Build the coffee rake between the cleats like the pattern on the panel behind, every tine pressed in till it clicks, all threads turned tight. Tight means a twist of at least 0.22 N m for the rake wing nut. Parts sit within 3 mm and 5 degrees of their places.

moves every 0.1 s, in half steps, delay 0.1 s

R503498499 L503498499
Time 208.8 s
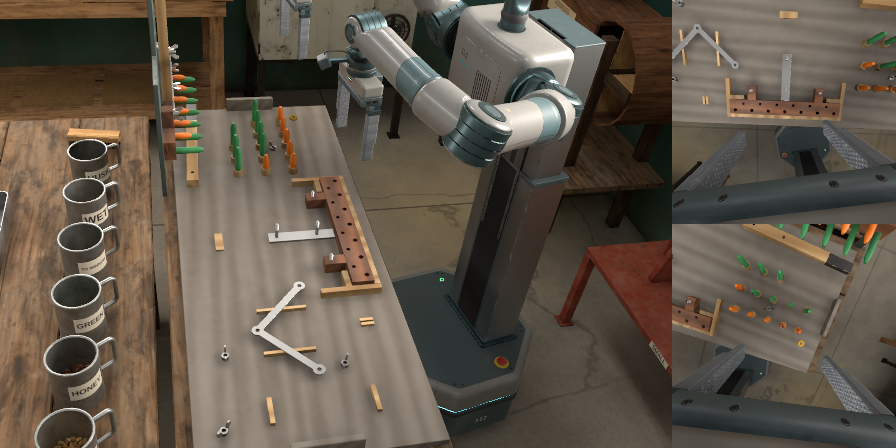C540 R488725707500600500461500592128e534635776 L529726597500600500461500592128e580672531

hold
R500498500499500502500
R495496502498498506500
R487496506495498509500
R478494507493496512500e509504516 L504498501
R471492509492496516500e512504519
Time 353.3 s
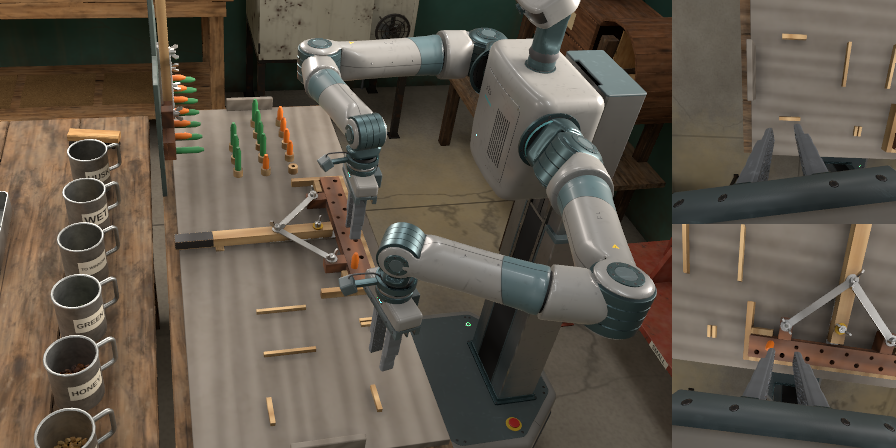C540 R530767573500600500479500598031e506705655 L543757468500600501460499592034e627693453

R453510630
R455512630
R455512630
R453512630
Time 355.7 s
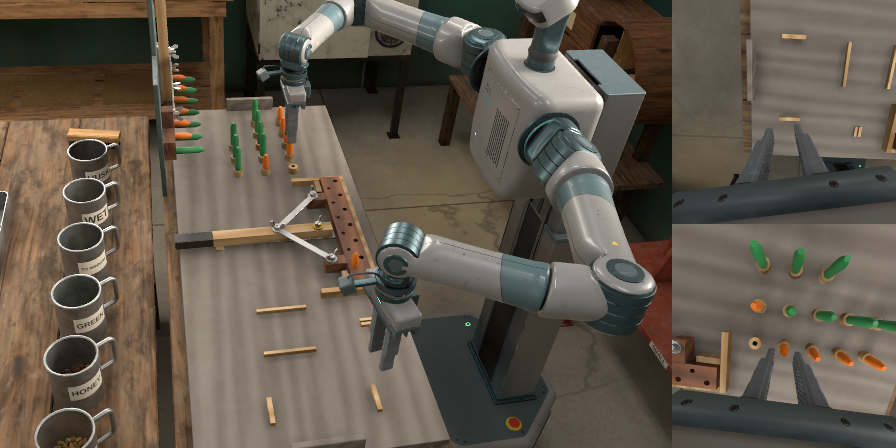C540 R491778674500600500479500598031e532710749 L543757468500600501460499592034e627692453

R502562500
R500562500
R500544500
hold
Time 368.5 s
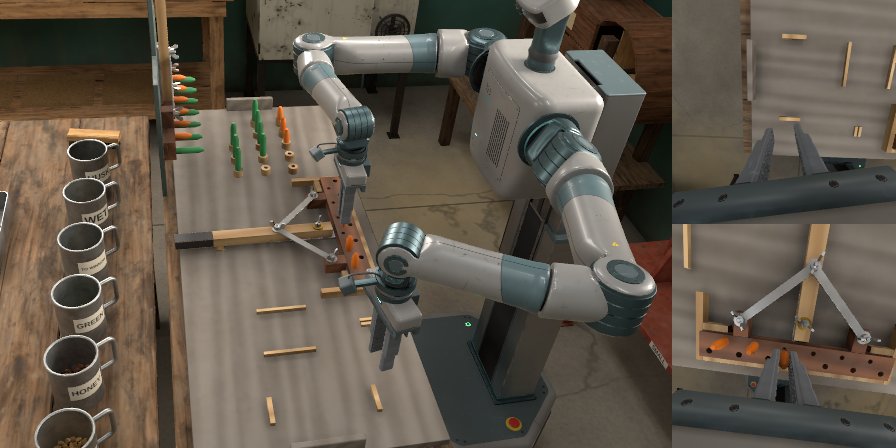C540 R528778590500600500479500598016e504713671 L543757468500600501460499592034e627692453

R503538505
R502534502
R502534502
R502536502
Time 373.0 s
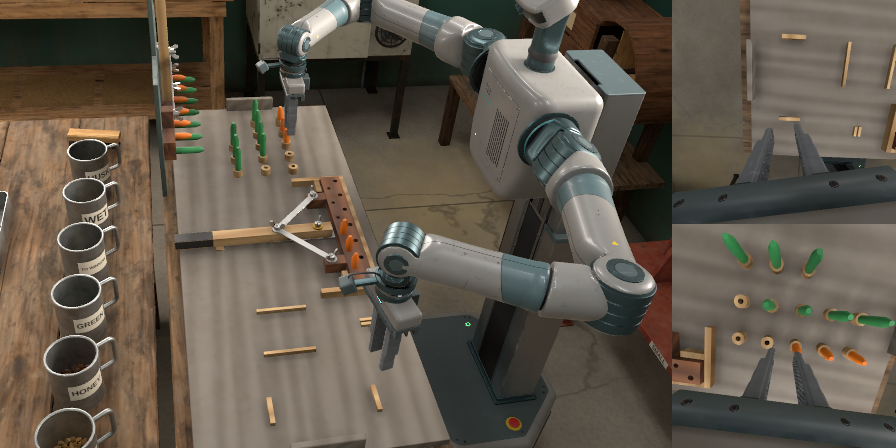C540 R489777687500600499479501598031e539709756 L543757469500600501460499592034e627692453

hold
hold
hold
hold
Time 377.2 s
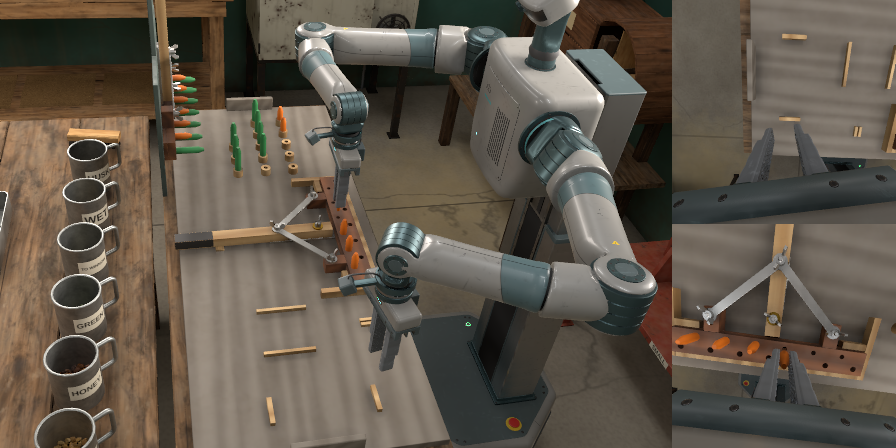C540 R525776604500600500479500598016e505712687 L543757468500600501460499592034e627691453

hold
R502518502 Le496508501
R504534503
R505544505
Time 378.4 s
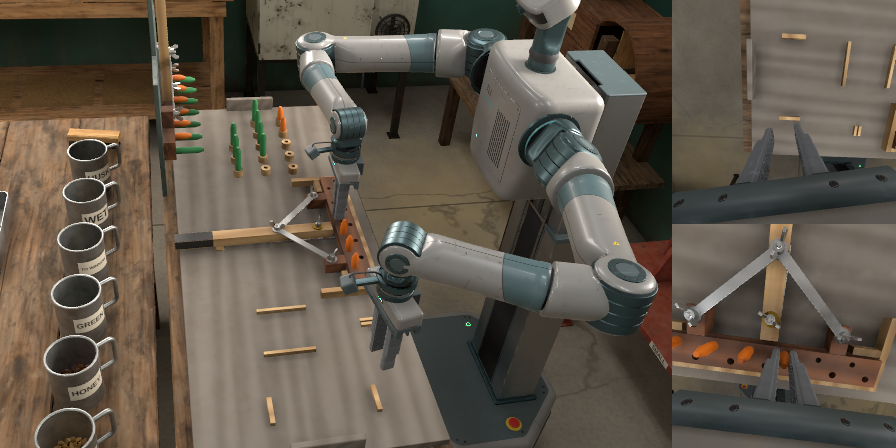C540 R525786604500600500479500598016e505719687 L543757469500600501460499592034e627692453

R502496502
R502492502
hold
hold
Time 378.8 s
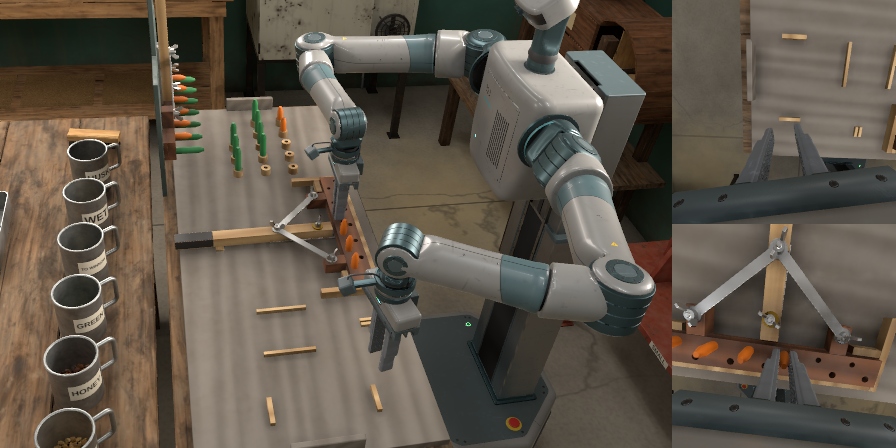C540 R525786605500600500479500598016e505719687 L543758468500600501460499592034e627692453

hold
hold
hold
R502492500500500500515
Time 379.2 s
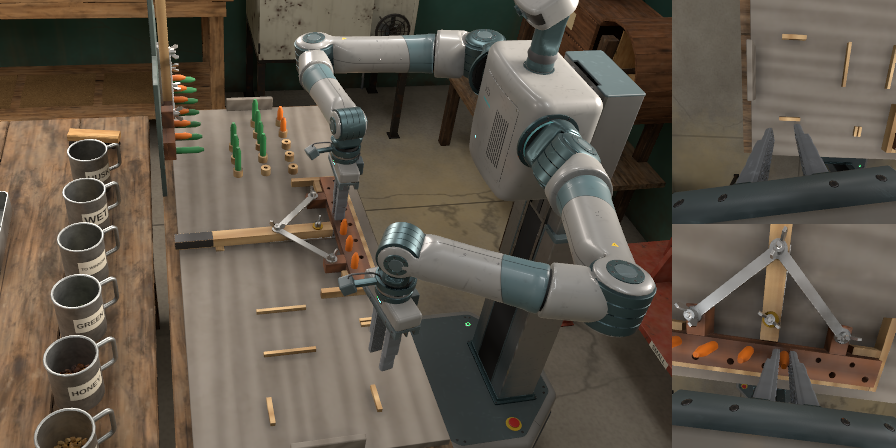C540 R525786604500600500479500598016e505719687 L543757468500600501460499592034e627692453

hold
R502494502
hold
R501476504
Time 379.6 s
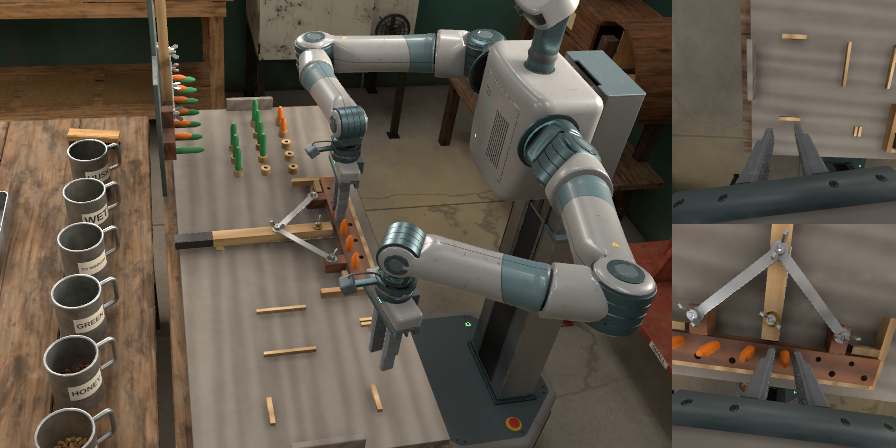C540 R525785604500600500479500598031e505719687 L543757468500600501460499592034e627692453

R502434502
R498402510
R494398525
R483422552
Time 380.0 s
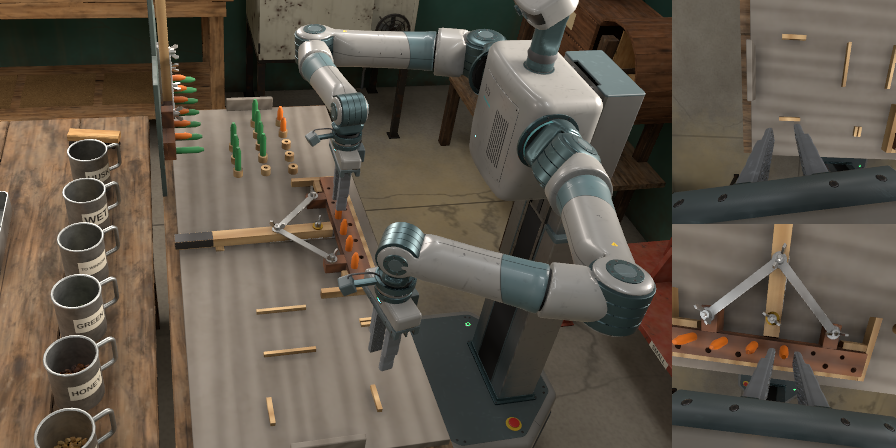C540 R525772605500600500479500598031e504711688 L543757468500600501460499592034e627692453

R469458582
R459488607
R452506622
R452512626e539504629
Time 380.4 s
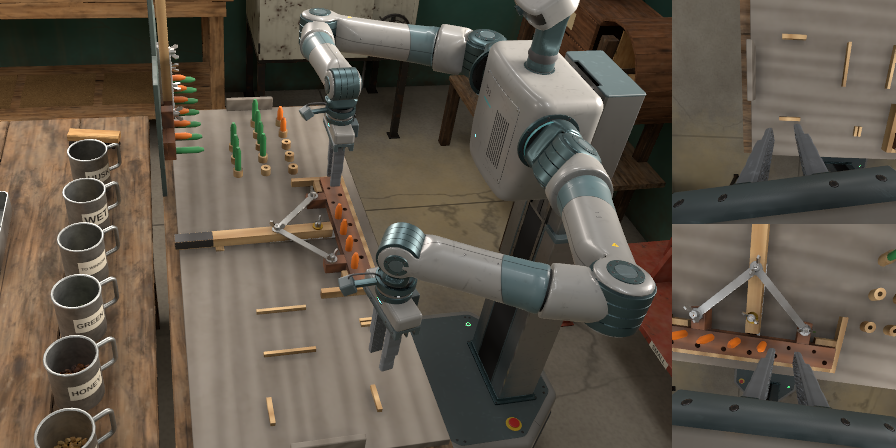C540 R518768621500600500479500598031e508708705 L543757469500600501460499592034e627692453

R452514626
R452512626
R452512626
R449512627
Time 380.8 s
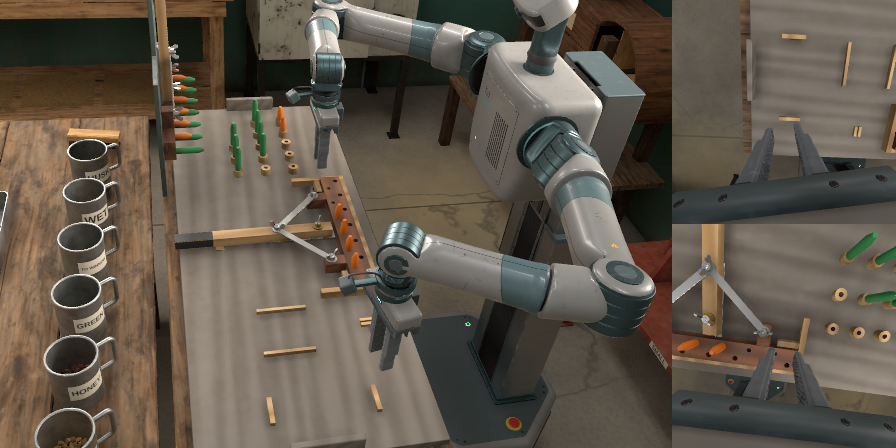C540 R510770642500600500479500598031e516709727 L543757468500600501460499592034e627693453

R449514629e567502607
R451514628
R451514628
R452516626
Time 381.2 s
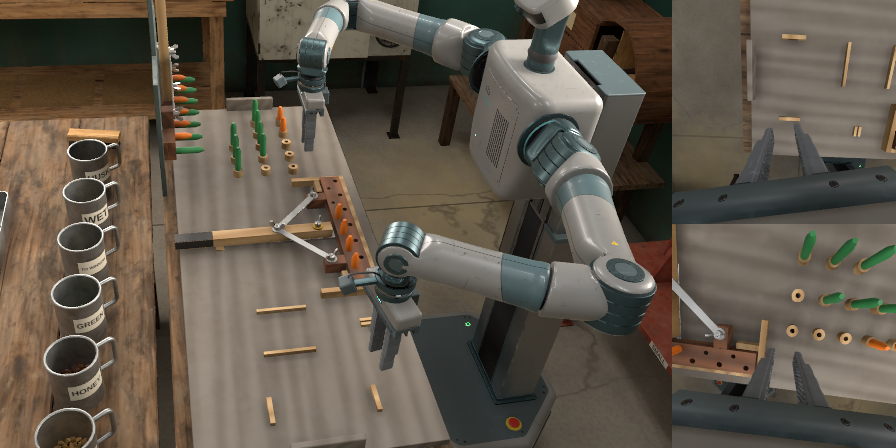C540 R501772663500600500479500598031e528709744 L543757469500600501460499592034e627692453

R449514627
R452514626
R452512626
R452512626
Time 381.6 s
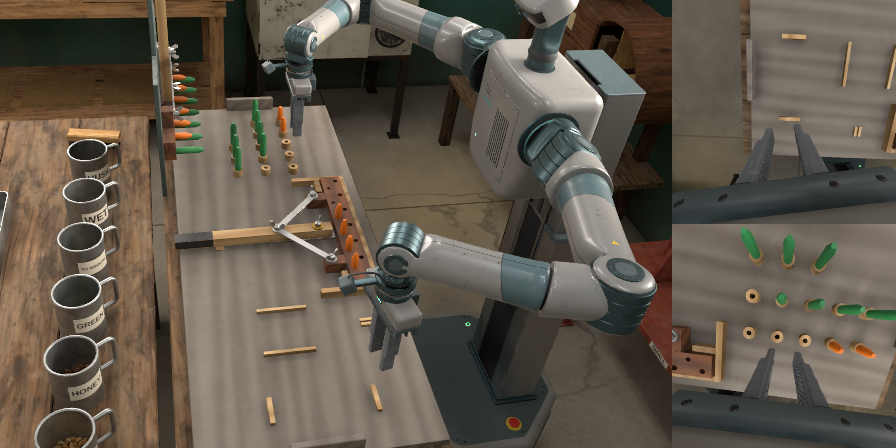C540 R492775684501600500479500598031e539710756 L543757469500600501460499592034e627692453

R449512627
R459510605
R477506565
hold
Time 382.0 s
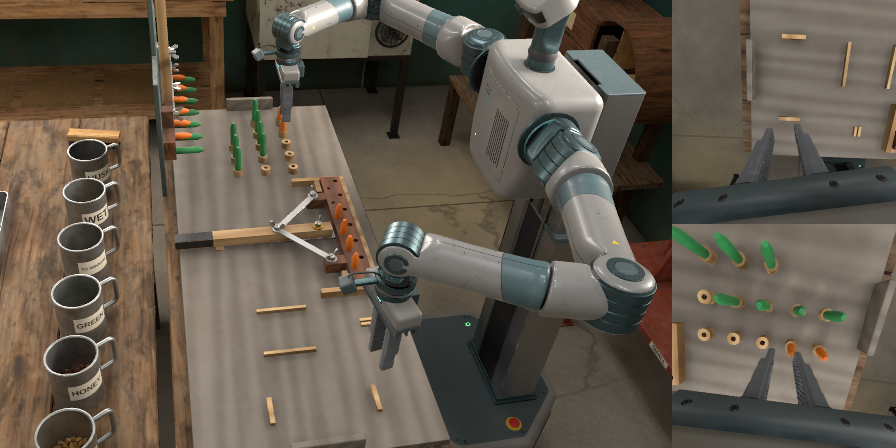C540 R485777703501600500479501598031e546710762 L543757469500600501460499592034e627692453

hold
hold
hold
hold
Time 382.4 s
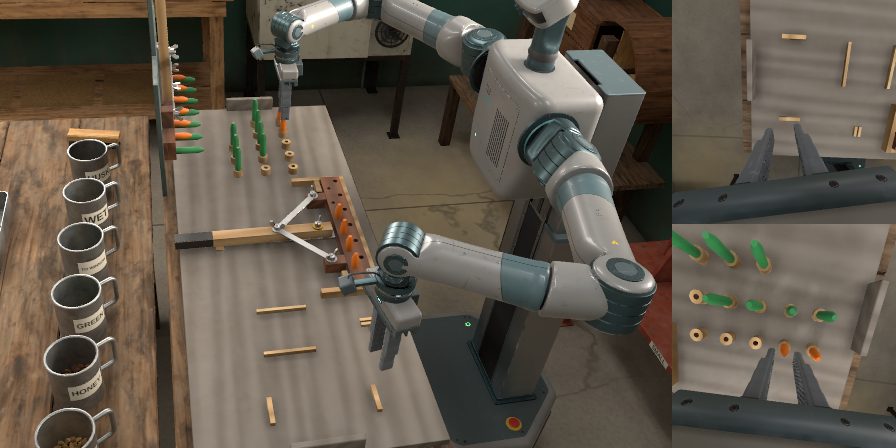C540 R485777703500600500479500598031e546710762 L543757469500600501460499592034e627692453

hold
R502520502
R500542502e496508497
R500562502
R500560502
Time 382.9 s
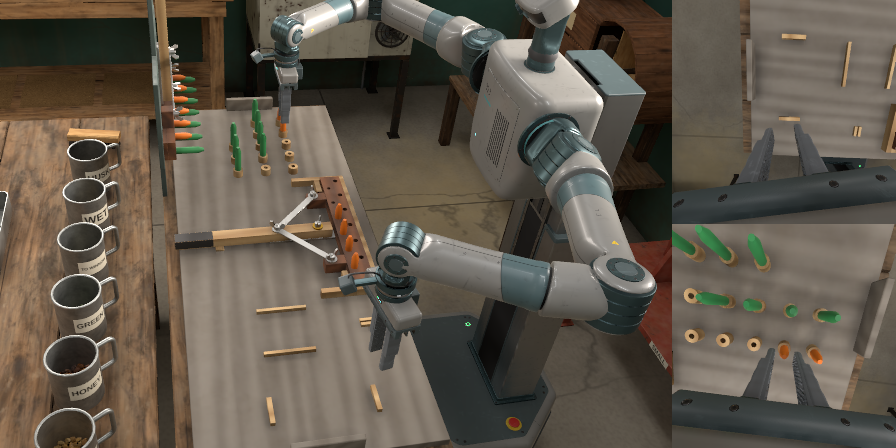C540 R484783703500600500479500598031e546711762 L543757469500600501460499592034e627692453

R502542500
hold
R502504500
R502500500500500502470
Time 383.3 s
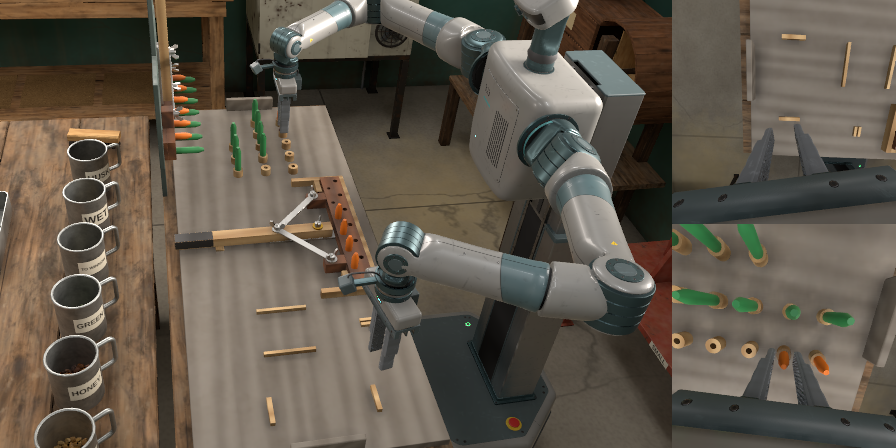C540 R484788703500600500479500598031e546713762 L543757469500600501460499592034e627692453

hold
hold
hold
R502490500
R502454500
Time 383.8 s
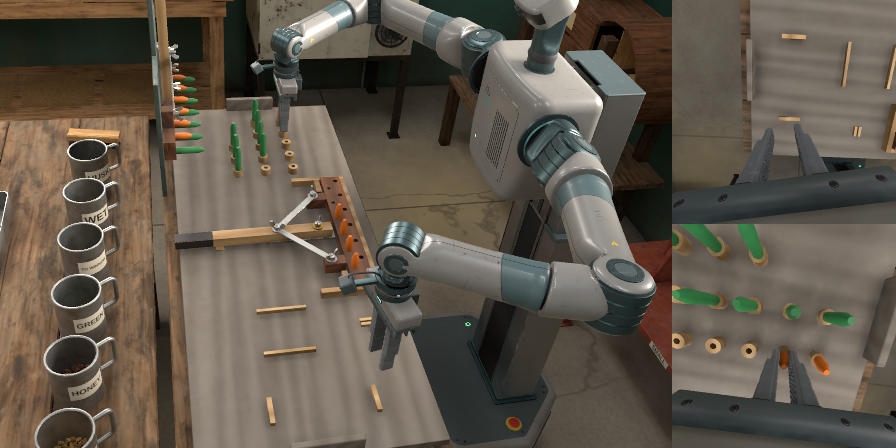C540 R484789703500600500479500598016e546713762 L543757469500600501460499592034e627692453

R505414495
R515402472
R526420446
R540454412
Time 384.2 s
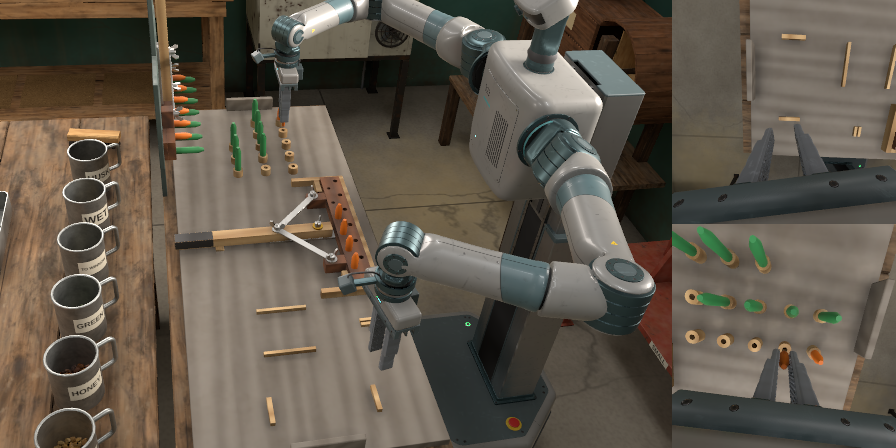C540 R486776701499600500479500598016e545709761 L543757469500600501460500592034e627692453

R550482389e452496461
R556498374e442500449
R559504372e437504440
R559506370498500498500e433508431 Le494502501
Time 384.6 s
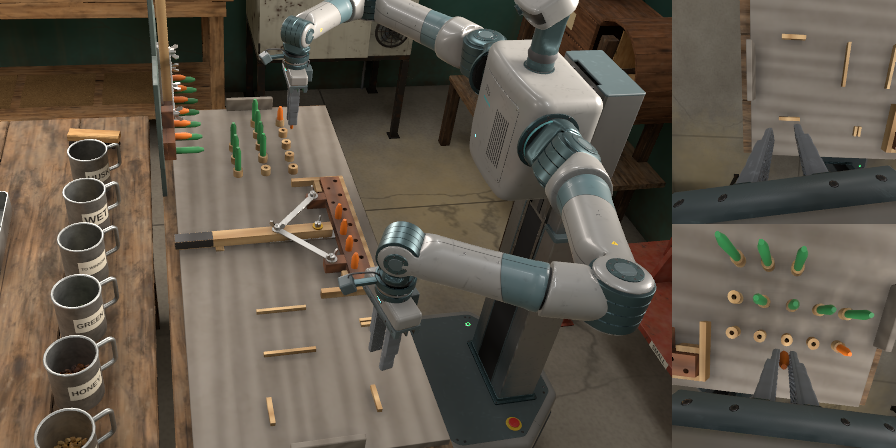C540 R493773683499600501479499598016e537709754 L543757469500600501460500592034e627692453

R559506370
R559506370
R559504372
R559504372
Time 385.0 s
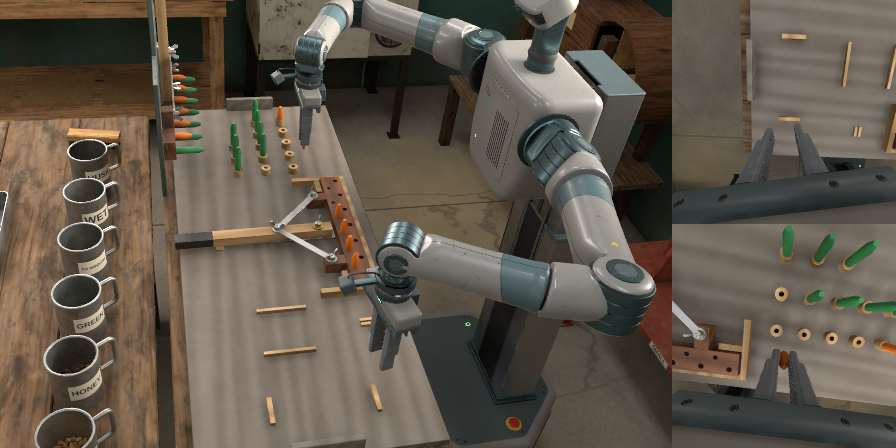C540 R503774660500600501479499598016e525711740 L543757469500600501460499592034e627693453

R559504372e432506391
R559504370
R559504370
R559504372
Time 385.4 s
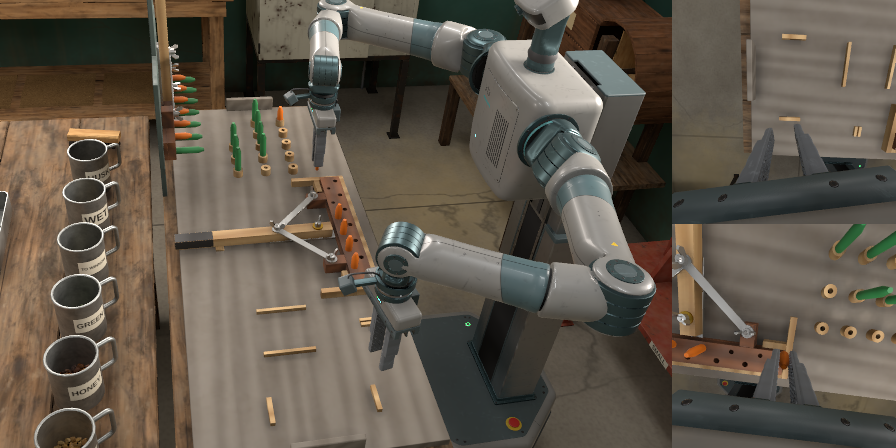C540 R513775638500600500479499598016e513712720 L543757468500600501460499592034e627693453

R555504380
R541502416
hold
hold
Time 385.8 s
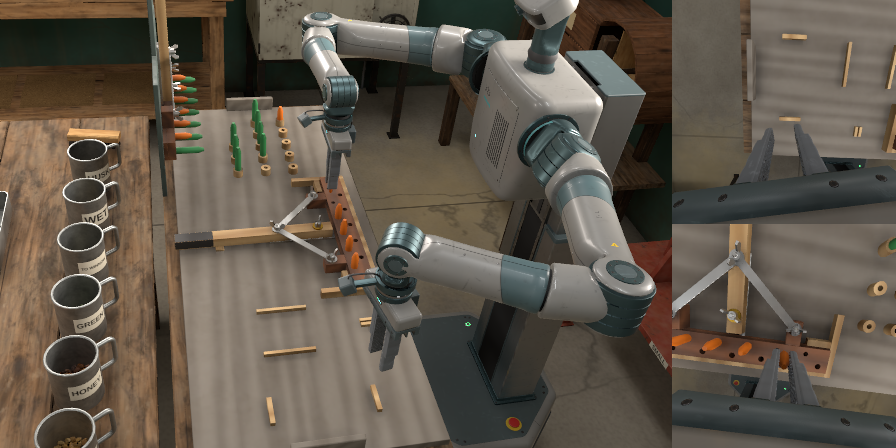C540 R521776619500600501479499598016e507713702 L543758468500600501460499592034e627693453

hold
hold
hold
R504516501
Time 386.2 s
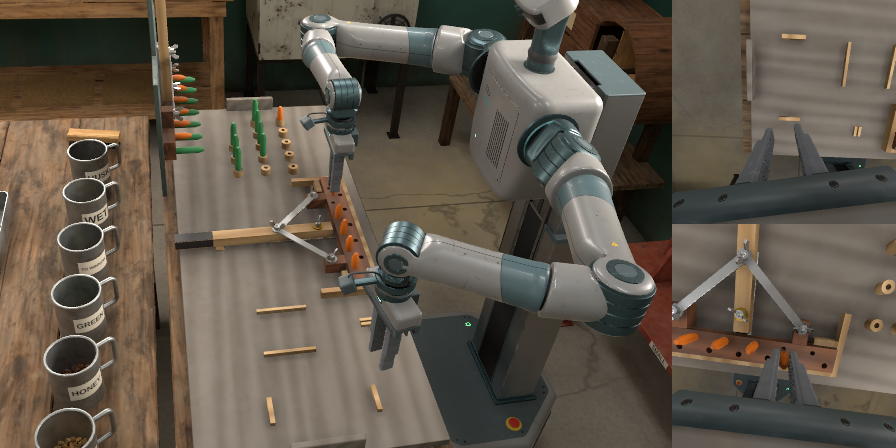C540 R521776619500600500479500598016e507714703 L543757469500600501460499592034e627693453

R506534501
R506542503
R503538505
R501536504
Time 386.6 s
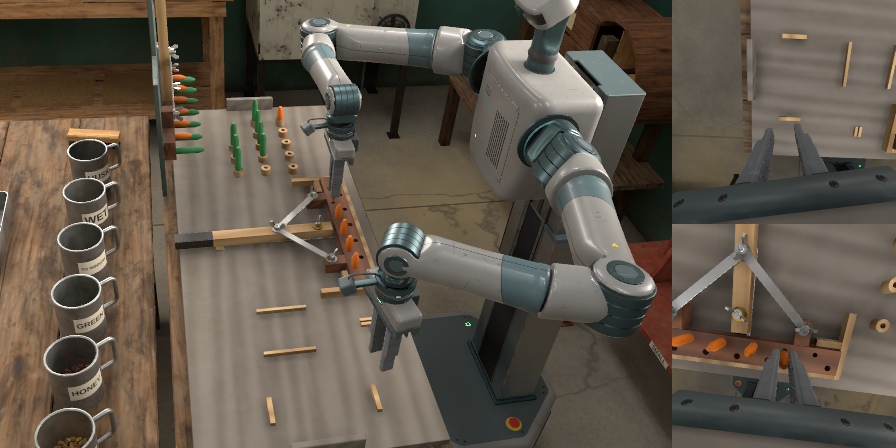C540 R522781619500600500479500598016e508718703 L543757468500600501460499592034e627693453

R502536502
R502536500
R502534502
R502528502
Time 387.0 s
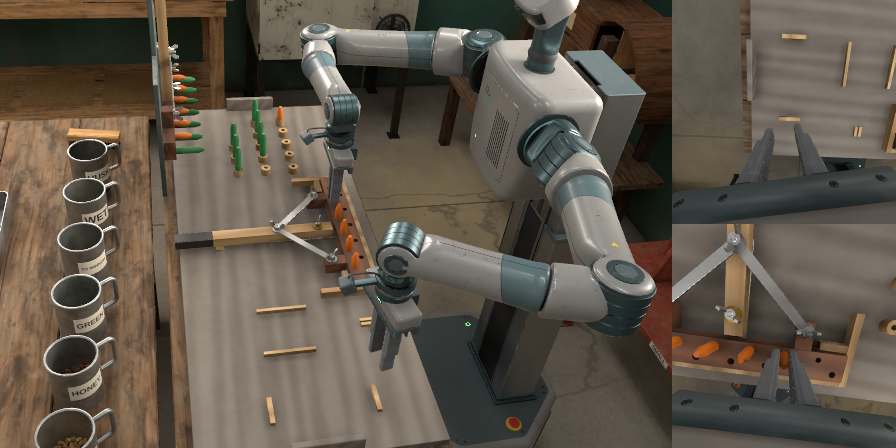C540 R522786619500600500479500598016e508721703 L543757468500600501460499592034e627692453

R502524502
R502510502
R502496502
R502492502
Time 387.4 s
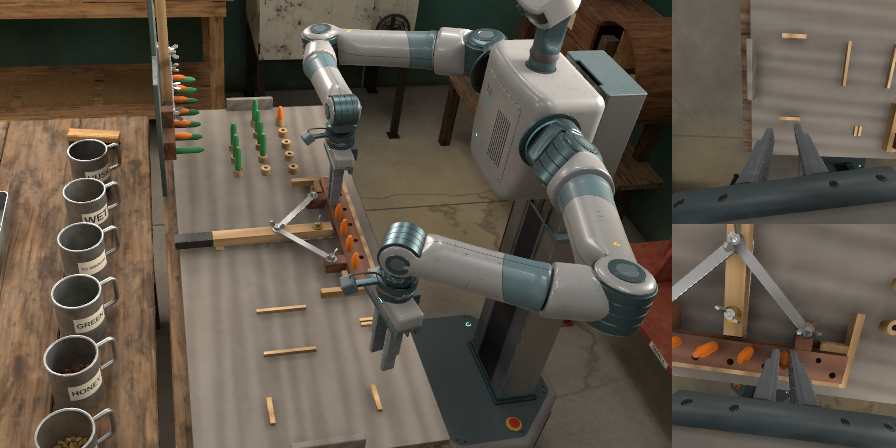C540 R522786619500600500479500598016e508721703 L543758468500600501460499592034e627693453

hold
hold
hold
hold
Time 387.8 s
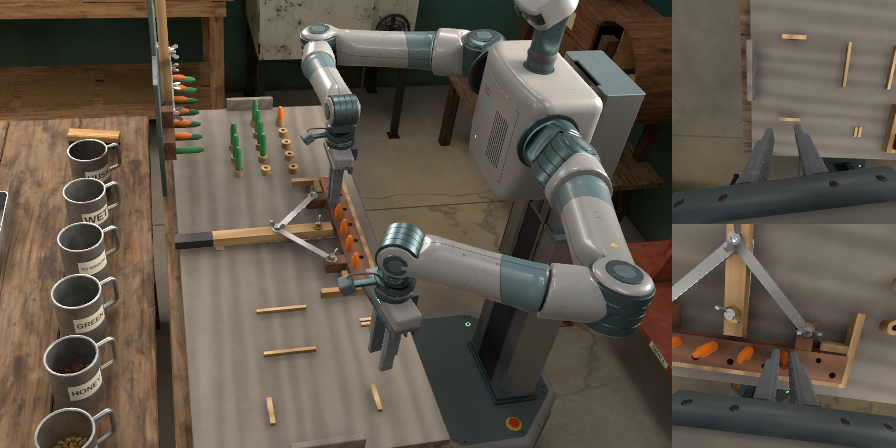C540 R522786619500600500479500598016e508720703 L543757468500600501460499592034e627693453

hold
R502492502500500500515
hold
R502494502
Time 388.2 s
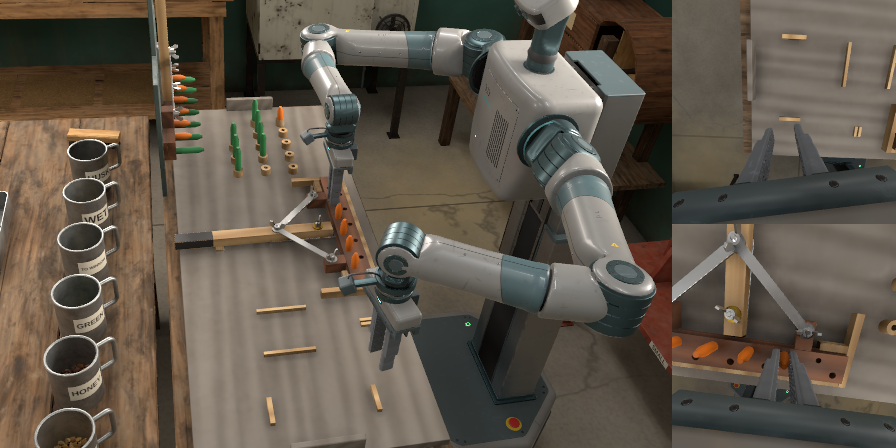C540 R522785619500600500479500598030e508720703 L543757468500600501460499592034e627693453

hold
R502478502
R501436504e494454497
R495408515
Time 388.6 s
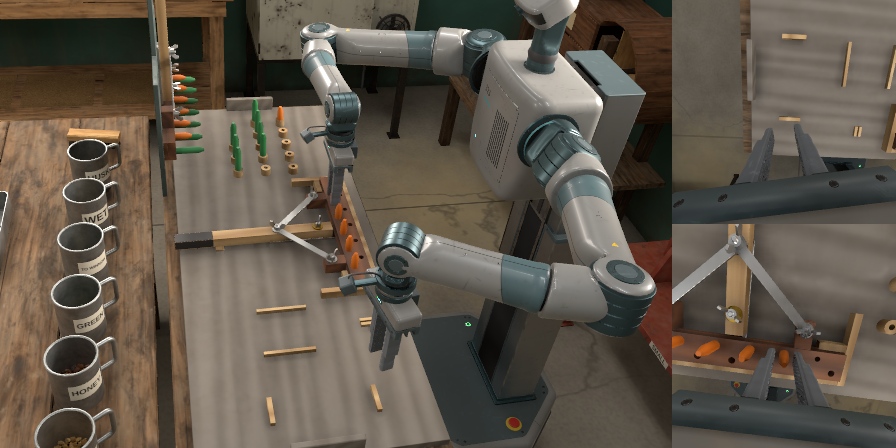C540 R522782619500600500479500598031e508718703 L543757468500600501460499592034e627693453

R490410535
R477440563
R466472591
R456494612
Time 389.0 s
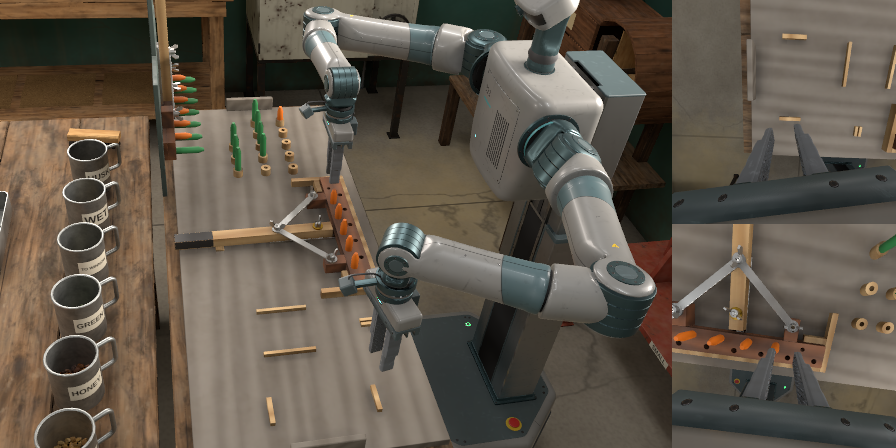C540 R518770627500600500479500598031e510709712 L543757468500600501460499592034e627693453

R454506622
R454510624500500500500
R452510624
R452510624e565498603
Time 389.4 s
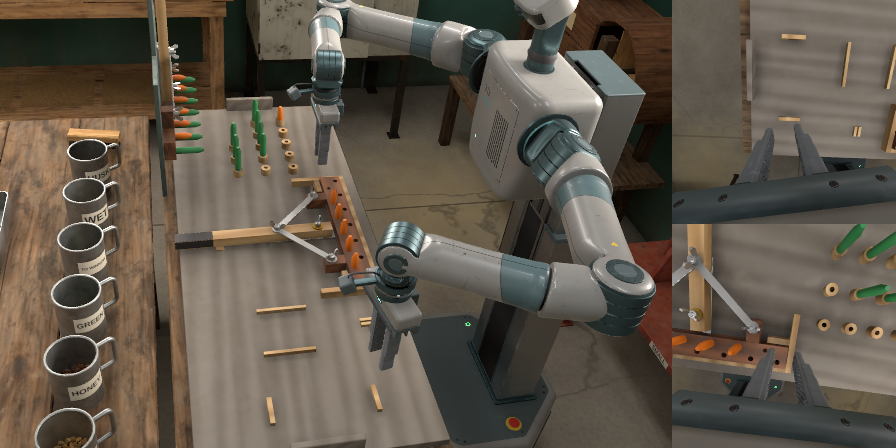C540 R510771648500600500479500598031e519711732 L543757469500600501460499592034e627693453

R452510624e568496597
R452510624e568496587
R452508624e566498576
R452510626e567496572
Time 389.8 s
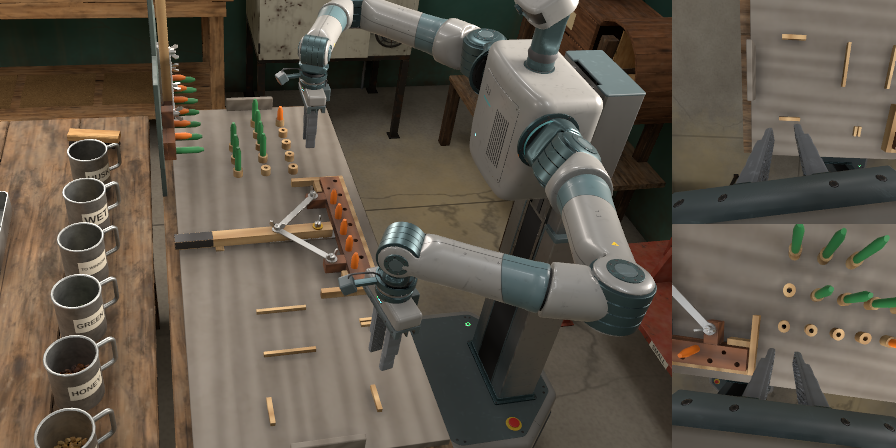C540 R502773668500600500479501598031e531710748 L543757468500600501460499592034e627692453

R452510624
R452508624
R452508622
R452508624
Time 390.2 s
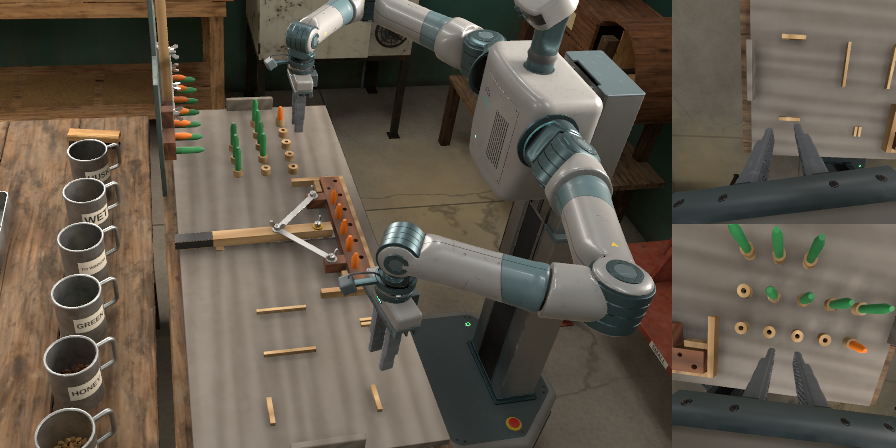C540 R493775689500600499479501598031e542710759 L543757469500600501460499592034e627693453

R452510624
R452510624
R452510622
R460506601
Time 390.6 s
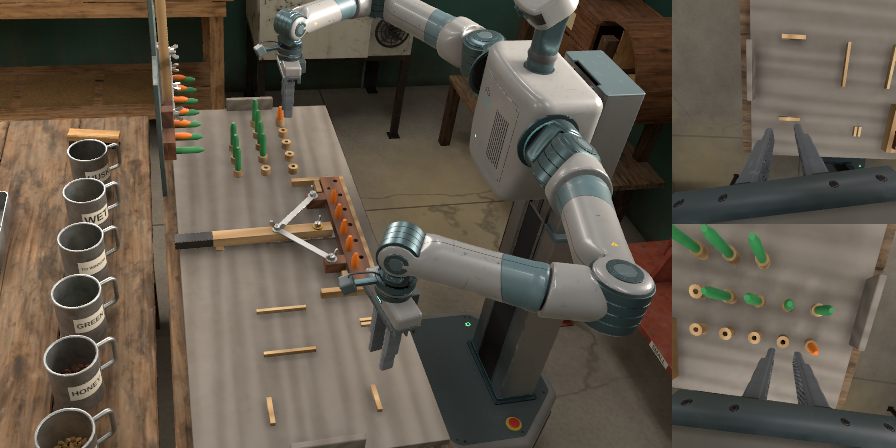C540 R485777710501600499479501598031e550710765 L543757469500600501460499592034e627693453

R477502561
R492500525
hold
hold
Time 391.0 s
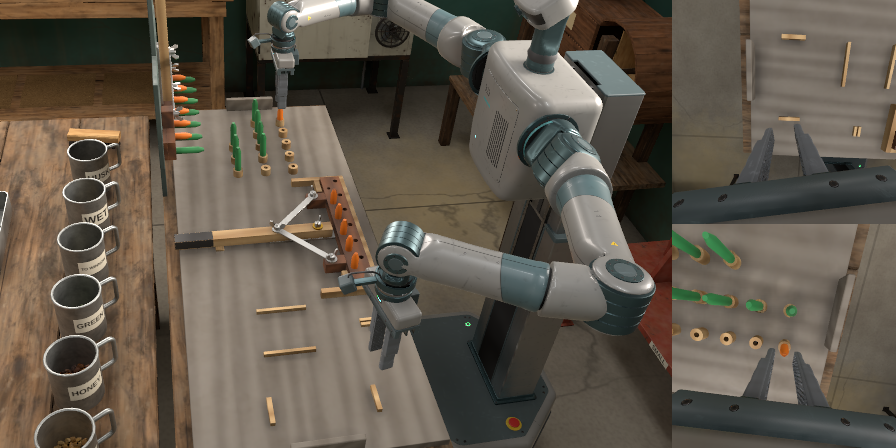C540 R481777718500600500479500598031e552710766 L543757469500600501460499592034e627693453

hold
R502498500
hold
R502510500
R500530500
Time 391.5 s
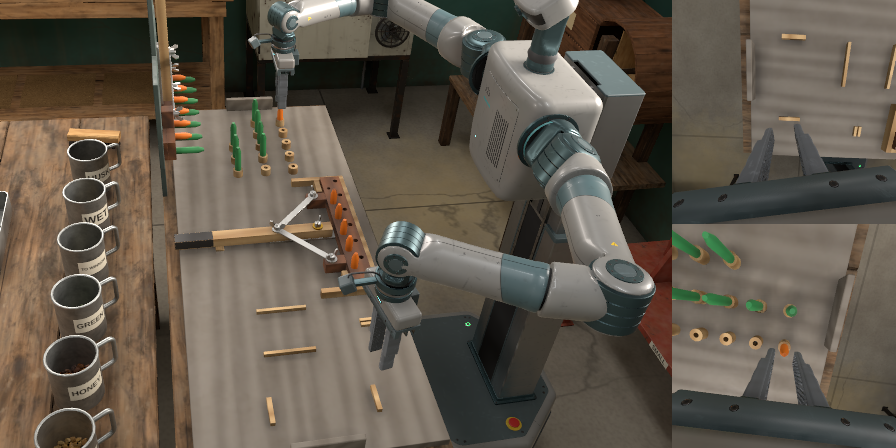C540 R481778718500600500479500598031e552710766 L543757469500600501460499592034e627693453

R500550500e493508495
R500560502
R502552502
hold
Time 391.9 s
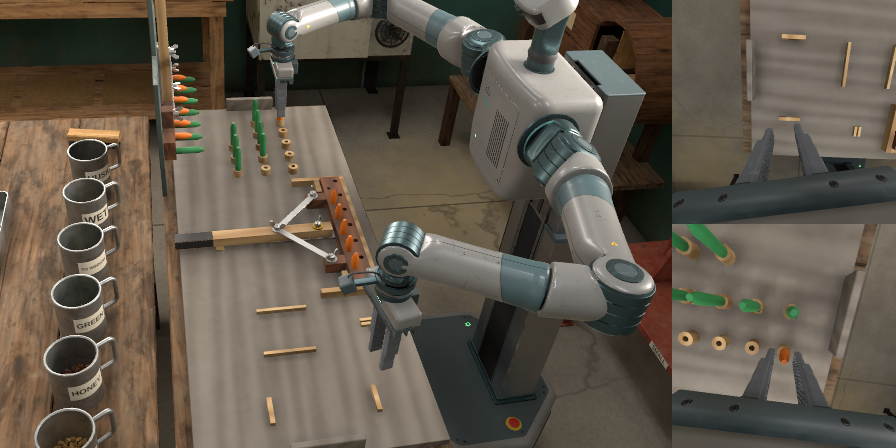C540 R481787718500600500479500598031e551712766 L543757469500600501460499592034e627693453

R504512501
hold
R502498500500500500470
hold
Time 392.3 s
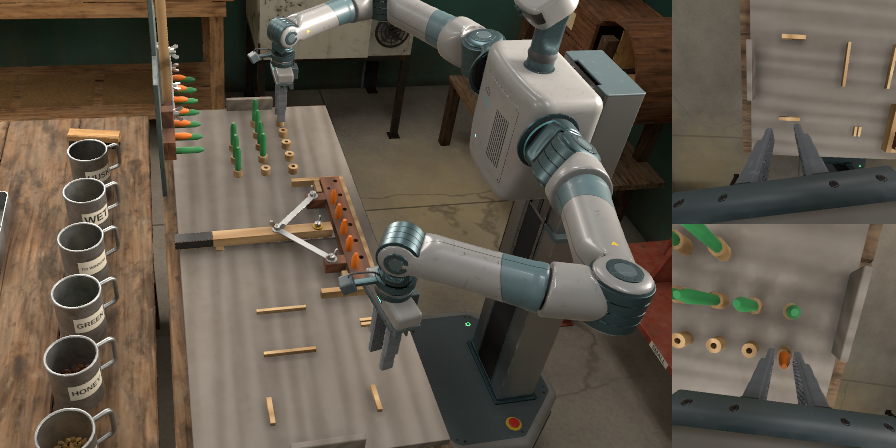C540 R481788718500600500479500598023e552712766 L543757469500600501460499592034e627693453

hold
hold
R502474500
R502432498
R509404483
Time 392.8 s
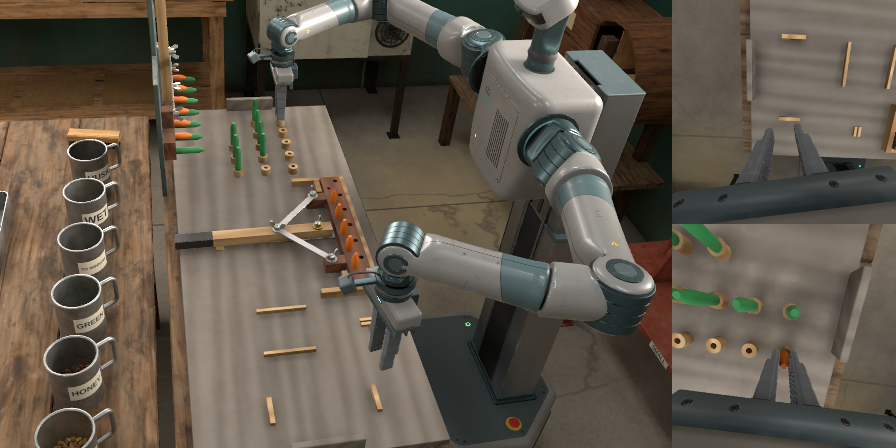C540 R481787718500600500479500598016e552711766 L543757469500600501460499592034e627693453

R521408459
R535438427
R546470400
R553492381
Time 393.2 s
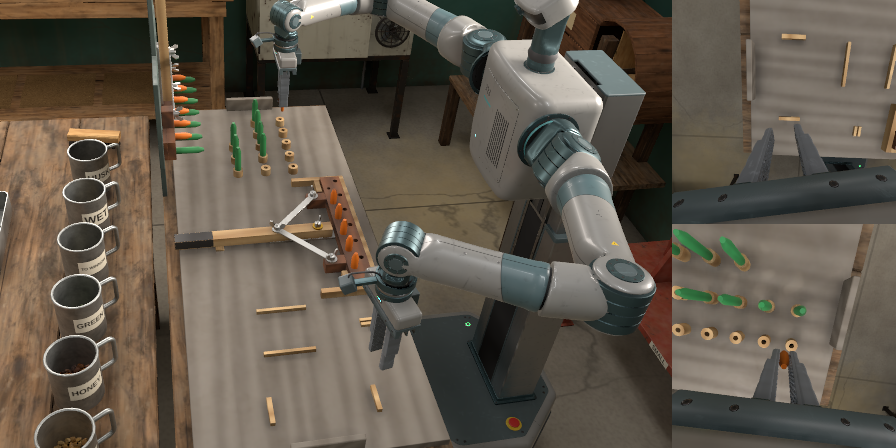C540 R485773710500600500479500598016e549709764 L543757469500600501460500592034e627693453

R557502372e453502465
R559504370e446502458
R559504370e440506449
R559506370e433508440 Le494504501
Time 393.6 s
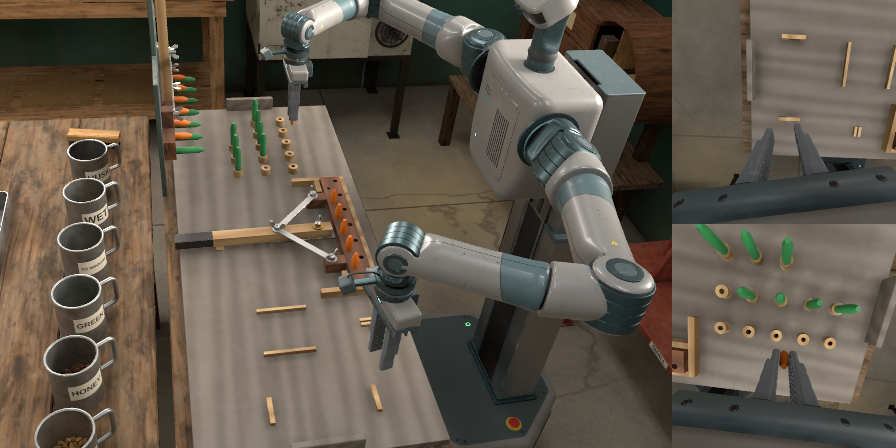C540 R494773689500600501479499598016e541709758 L543757469500600501460500592034e627692453

R559504370
R559506370
R559504370
R559504370
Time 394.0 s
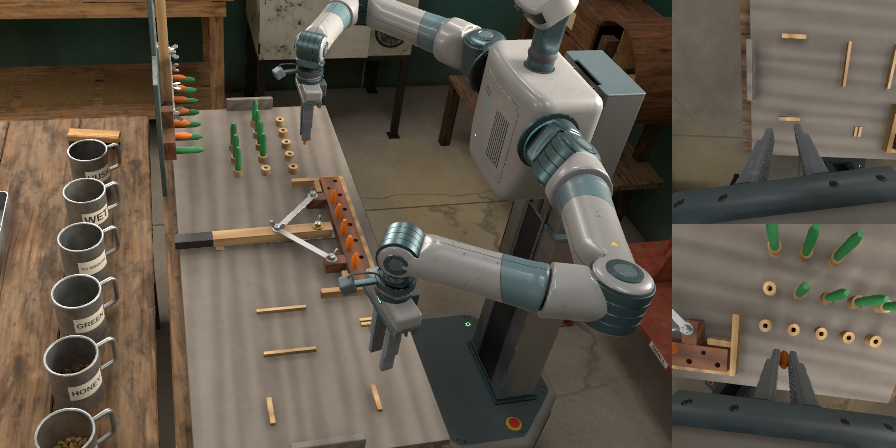C540 R503774667500600500479499598016e529711745 L543757469500600501460499592034e627693453

R559504372
R559504372e428510386
R559504372e432508377
R549504395e447504395
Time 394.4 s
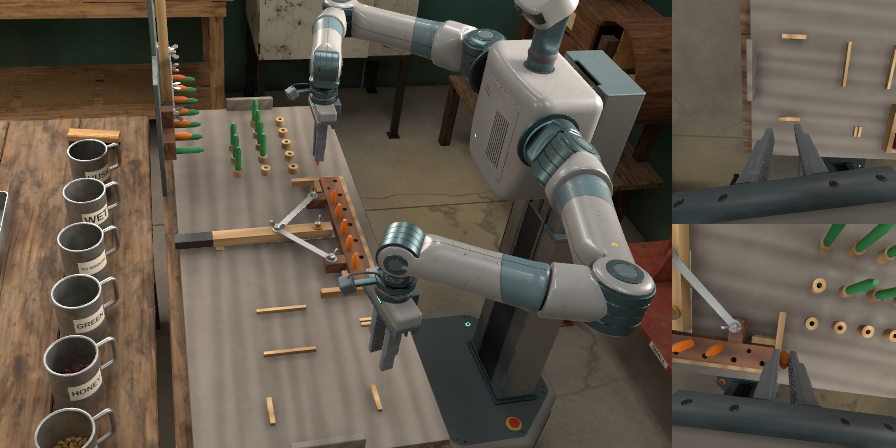C540 R513775645500600501479499598016e516713726 L543757468500600501460499592034e627693453

R532500434
hold
hold
hold
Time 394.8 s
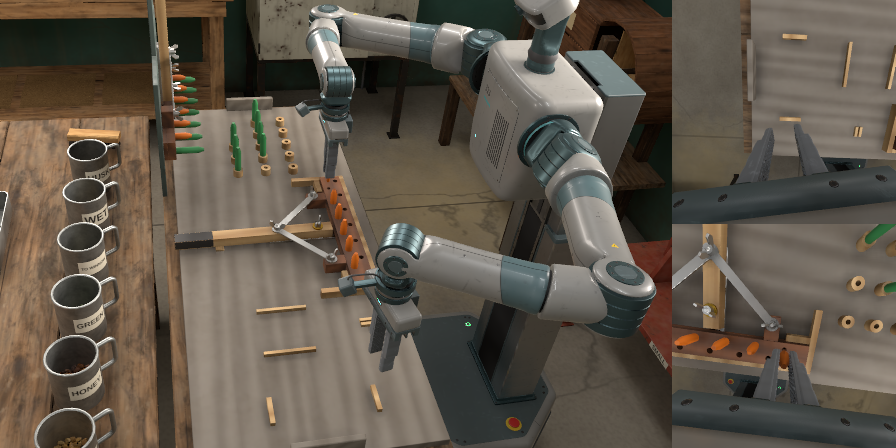C540 R518775633500600500479500598016e512713718 L543758468500600501460499592034e627693453

hold
R502518502
R503536505
R505546507
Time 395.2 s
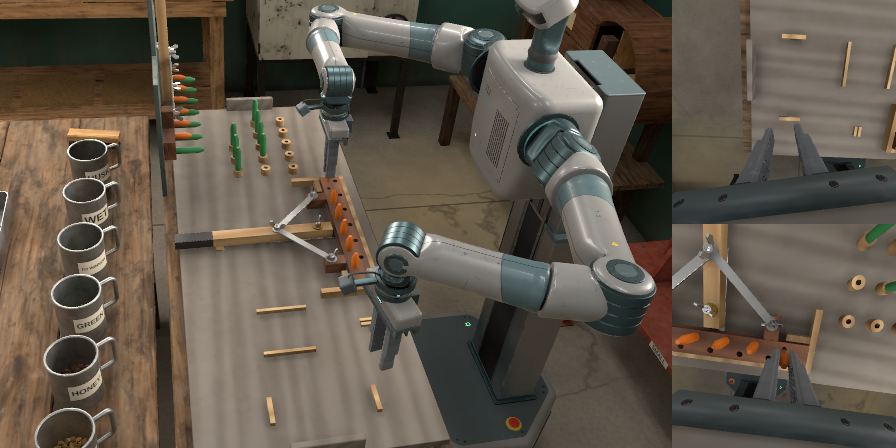C540 R518777633500600500479500598016e513715718 L543757468500600501460499592034e627693453

R505540507
R503536505
R502534502
R502538502
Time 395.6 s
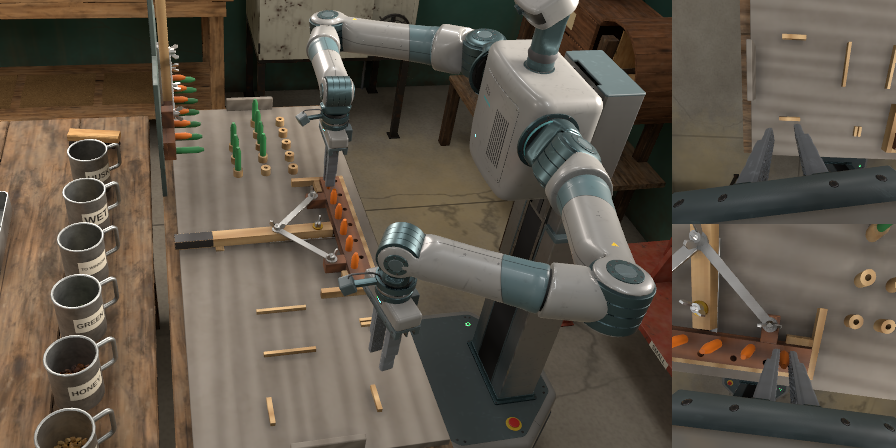C540 R519784634500600500479500598016e513719719 L543757468500600501460499592034e627693453

R502534502
R502530502
R502528502500500500500
R502512502
